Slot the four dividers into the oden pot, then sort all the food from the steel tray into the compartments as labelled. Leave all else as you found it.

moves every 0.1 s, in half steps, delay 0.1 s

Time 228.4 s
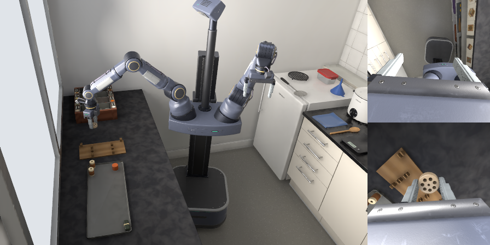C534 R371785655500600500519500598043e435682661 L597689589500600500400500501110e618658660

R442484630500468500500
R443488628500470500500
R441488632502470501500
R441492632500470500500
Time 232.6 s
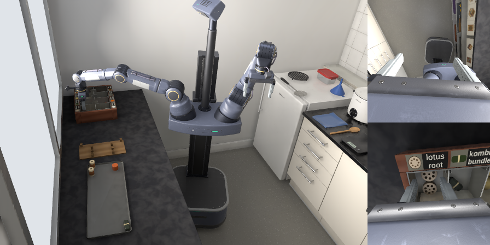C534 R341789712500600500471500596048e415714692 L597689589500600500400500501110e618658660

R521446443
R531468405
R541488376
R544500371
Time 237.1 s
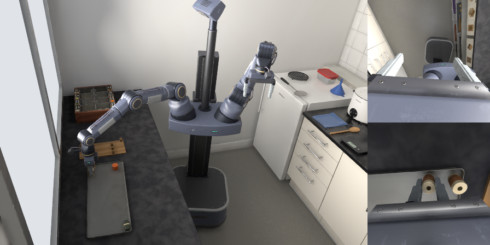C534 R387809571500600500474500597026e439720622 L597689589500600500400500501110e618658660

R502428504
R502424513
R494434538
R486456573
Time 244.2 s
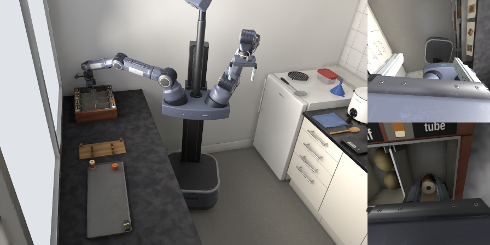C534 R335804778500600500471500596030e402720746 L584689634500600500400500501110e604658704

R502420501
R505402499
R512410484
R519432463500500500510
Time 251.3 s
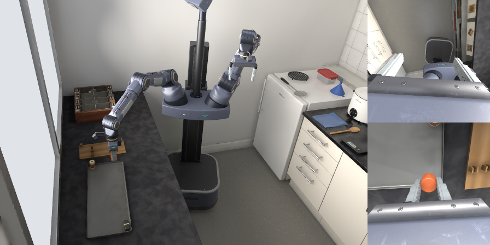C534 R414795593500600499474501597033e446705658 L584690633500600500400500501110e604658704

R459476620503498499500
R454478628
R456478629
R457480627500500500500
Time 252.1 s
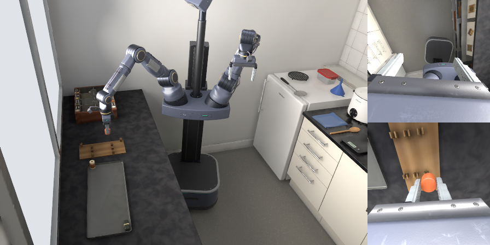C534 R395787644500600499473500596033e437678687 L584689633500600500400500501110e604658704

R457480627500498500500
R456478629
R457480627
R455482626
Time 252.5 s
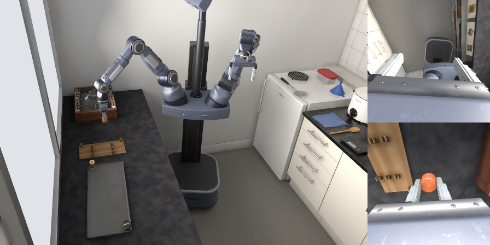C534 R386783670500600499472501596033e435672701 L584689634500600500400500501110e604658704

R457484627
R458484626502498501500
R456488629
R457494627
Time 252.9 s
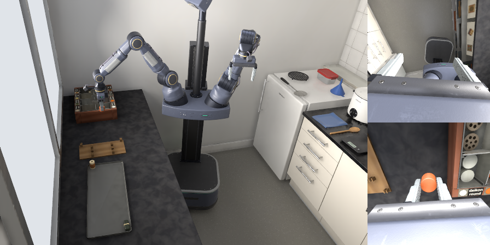C534 R376780696500600500471500596033e434670710 L584689633500600500400500501110e604658704

R455496631
R455498626
R456498629
R458502621
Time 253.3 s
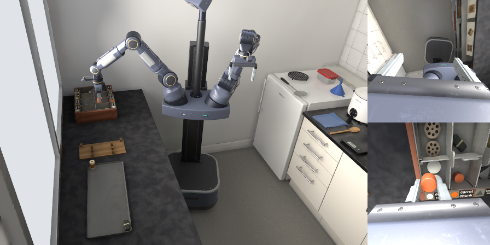C534 R366780722500600500471500596033e428673716 L584689633500600500400500501110e604658704

R463504613500498500500
R475514580
R486520549
R495516518502500501500
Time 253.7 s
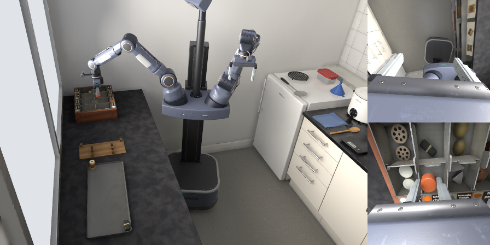C534 R360783739500600499470501596033e421679721 L584689634500600500400500501110e604658704

hold
R502498501
hold
hold
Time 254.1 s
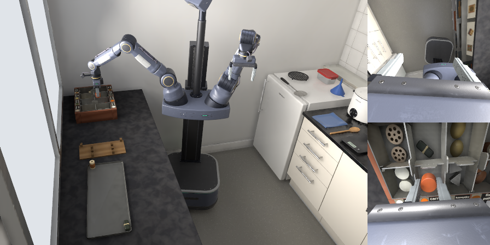C534 R359784740500600500471500596033e421680721 L584689634500600500400500501110e604658704

hold
hold
R504498500
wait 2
R502498501
hold
R502510501
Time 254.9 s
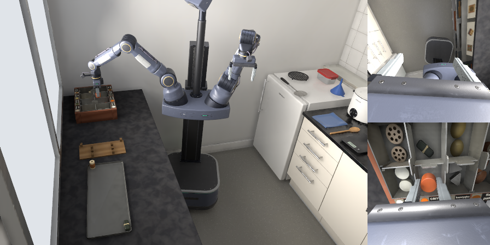C534 R360784740500600500471500596033e421680721 L584689633500600500400500501110e604658704

R502530501
R502552501
R502566501
R503570502
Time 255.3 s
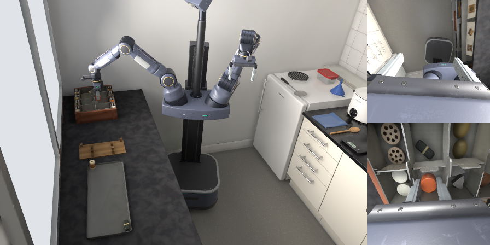C534 R360794740500600500471500596033e417685721 L584689633500600500400500501110e604658704

R503564502
R502552501
R501540503
R501526503500500500510
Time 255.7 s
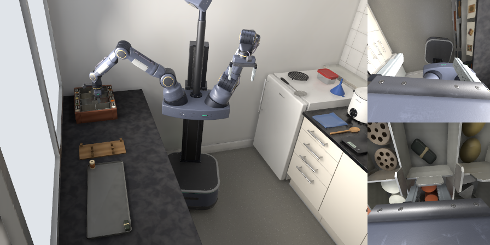C534 R360805740500600500471500596033e412691721 L584689633500600500400500501110e604658704

R502512501500500500503
hold
hold
R502498501
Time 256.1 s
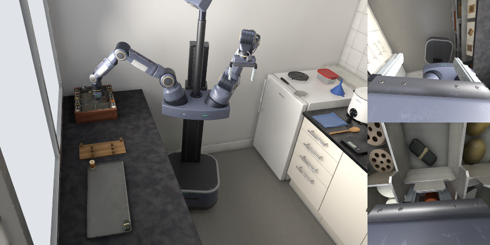C534 R360807740500600500471500596036e411692721 L584689633500600500400500501110e604658704

hold
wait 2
R502478501
R502454501
R502420501
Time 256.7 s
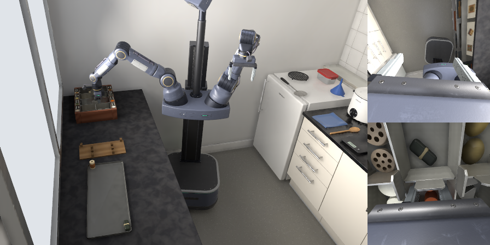C534 R359803740500600500470500596036e413690721 L584689633500600500400500501110e604658704

R504404500
R507406492498498499500
R511424476498492499495
R523448444500482500500
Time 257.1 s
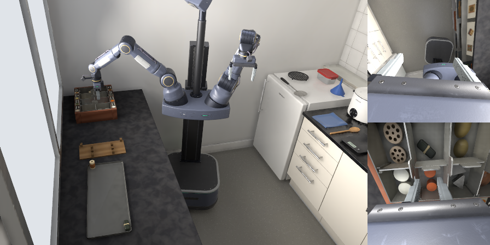C534 R361785737500600500468500595036e421679721 L584689634500600500400500501110e604658704

R537470408500470500500
R545486381500464500500
R547496377500462500500
R548500376500460500500
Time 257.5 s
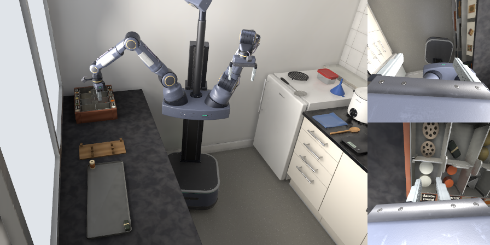C534 R369781715500600500447500585031e429672716 L584689633500600500400500501110e604658704

R548500376500460500500
R547502377500462500500
R549506374498460499500
R548512375498460499500
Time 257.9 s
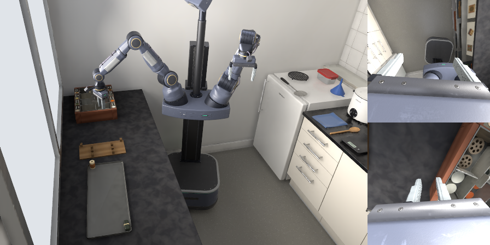C534 R379782689500600500425500566031e433671710 L584690633500600500400500501110e604658704

R547514377500462500500
R547514377500462500500
R549514374500460500500e494522455
R548514375500460500500
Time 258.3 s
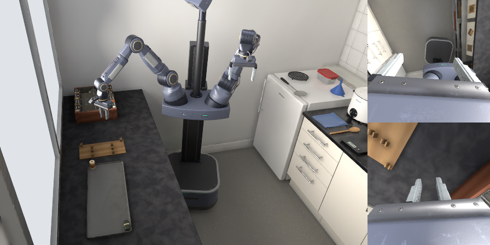C534 R389785663500600501409500542031e433674701 L584690633500600500400500501110e604658704

R547516377498462499500
R549516374498462499500
R546516379499462502500
R546516379499462502500
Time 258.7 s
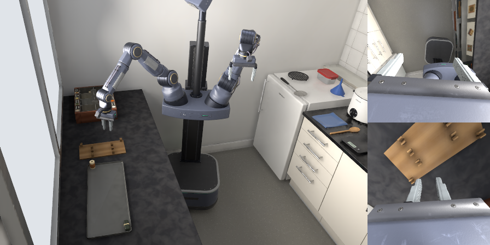C534 R399789638500600500401500516031e433681688 L584689633500600500400500501110e604658704

R549516374498460499500
R547516377498460499500
R546514379500462500500
R547514382499462502500
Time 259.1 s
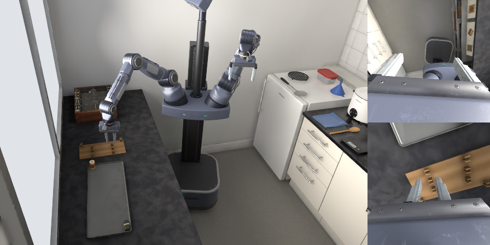C534 R409793611500600500401500488031e435693673 L584689633500600500400500501110e604658704

R541514392499466502500
R532510419497474501500
R522506446498482499500
R509500475
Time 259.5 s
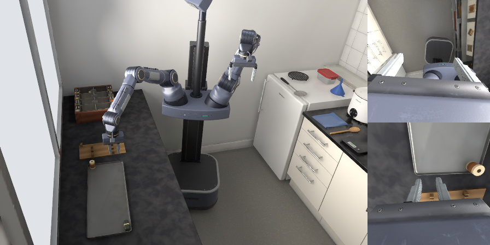C534 R416795594500600500405500469031e439705662 L584690633500600500400500501110e604658704

R504500493
hold
hold
hold
B505501500
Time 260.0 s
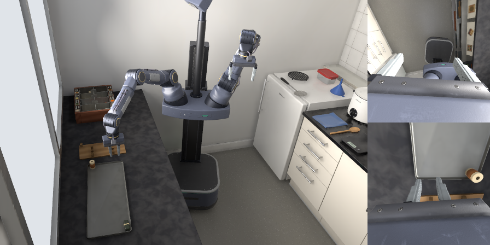C534 R416796592500600500405500468031e439706661 L584689633500600500400500501110e604658704

B512504500
B522507500
B531510500
B540513500
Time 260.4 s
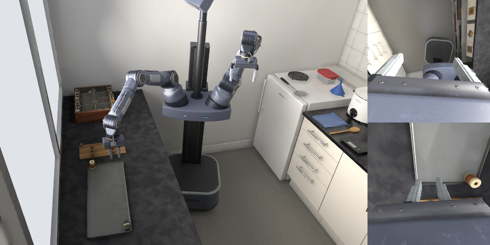C534 R419796585500600500405500468031e442706653 L586689626500600500400500501110e607658696

B548516500
B554517500
B559519501
B564520501
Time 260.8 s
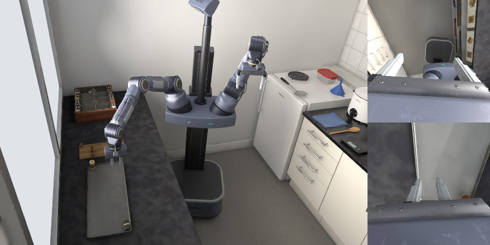C534 R425795563500600500405500468031e449706631 L593689604500600500400500501110e613658674

B566521501
B570522500
B570523500
B569522500
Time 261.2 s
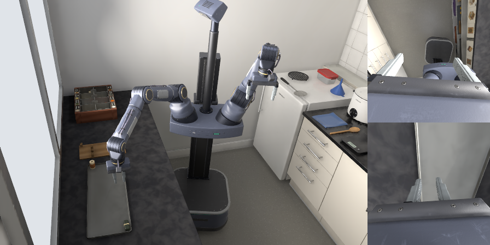C534 R434796534500600500405500468031e457706603 L602689575500600500400500501110e622658646

B566521501
B563520501
B559519501
B554518500
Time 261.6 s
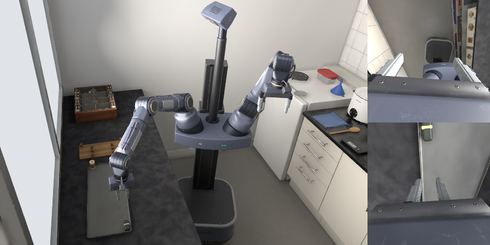C534 R443795507500600500405500468031e466706576 L610689549500600500400500501110e631658620

B546515500
B540513500
B531510500
R501498503 B521507500
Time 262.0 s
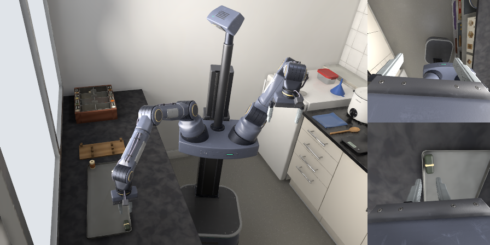C534 R448796490500600500405500468031e471706560 L616690532500600500400500501110e636658603

B512504500
hold
hold
hold
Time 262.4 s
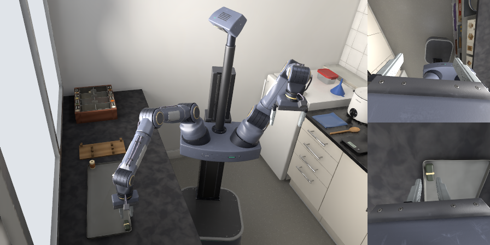C534 R449795488500600500405500468031e472706557 L617689530500600500400500501110e637658601

hold
hold
hold
hold
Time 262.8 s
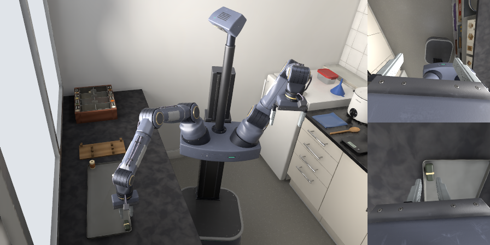C534 R449795487500600500405500467031e472706556 L617689529500600500400500501110e637658600

R501516503
R498538503
R497562505
R495568504
R497558505
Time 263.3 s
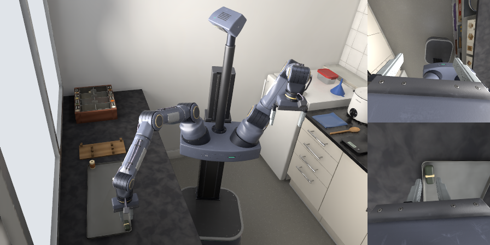C534 R449805488500600500405500467031e471712554 L617689529500600500400500501110e637658600

R499538502
R502516501
hold
R501498503
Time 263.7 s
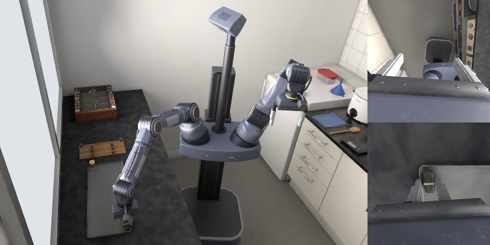C534 R448812488500600500405500468031e471716553 L617689529500600500400500501110e637658600

R501498503500500500497
R501498503500500500496
hold
hold
R502498501500500500497
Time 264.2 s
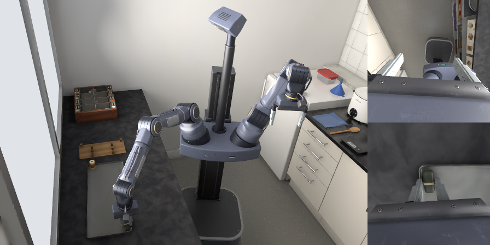C534 R448812488500600500405500468027e471716553 L617689529500600500400500501110e637658600

hold
R502498501500500500497
hold
hold
R501476503
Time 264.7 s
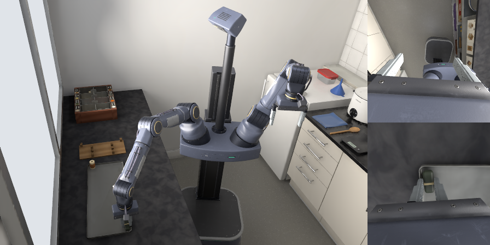C534 R448812488500600500405500468023e471716553 L617689529500600500400500501110e637658600

R501452503
R500430504
R497426512500502500500
R481438540500506500500
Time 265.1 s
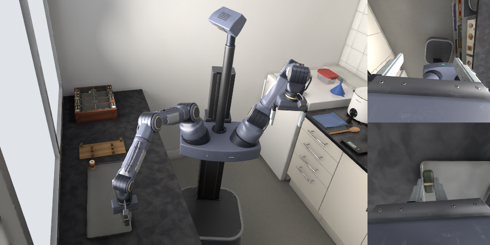C534 R448800489500600500405500468023e471708556 L617689529500600500400500501110e637658600

R466462575500510500500
R449478604500514500500
R442484621500516500500
R438486628501518498500
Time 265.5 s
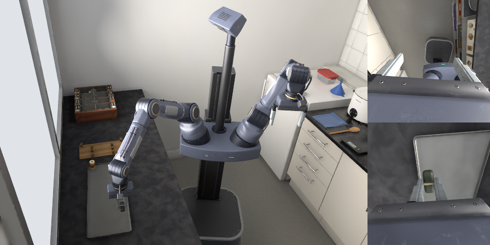C534 R438795508500600500403500477023e465694569 L617689529500600500400500501110e637658600

R440486624500518500500
R437486625500518500500
R439486626500518500500
R439486626500518500500
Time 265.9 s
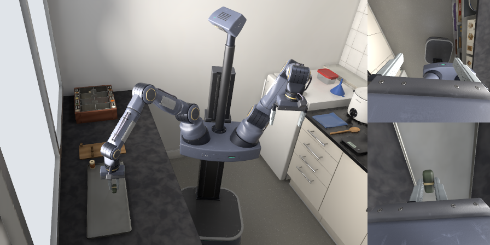C534 R425792533500600499401500490023e461685584 L617689529500600500400500501110e637658600

R440486624502516501500
R441488623503516499500
R439488626503518499500
R439486626500518500500
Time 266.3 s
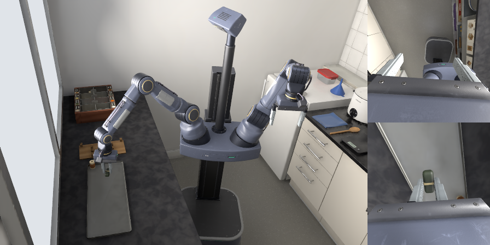C534 R411790559500600500400500502023e458681596 L617689529500600500400500501110e637658600

R440486624500518500500
R439486629500518500500
R440486624500518500500
R438486628502518501500
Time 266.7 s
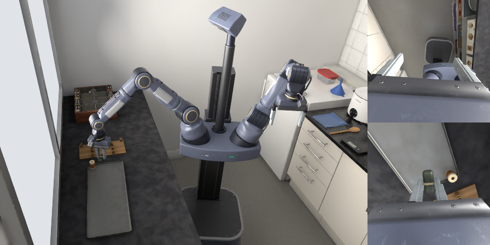C534 R398787584501600500401501515023e455680606 L617689529500600500400500501110e637658600

R440486624502516501500
R439488626500516500500
R439486626500518500500
R439486629500518500500
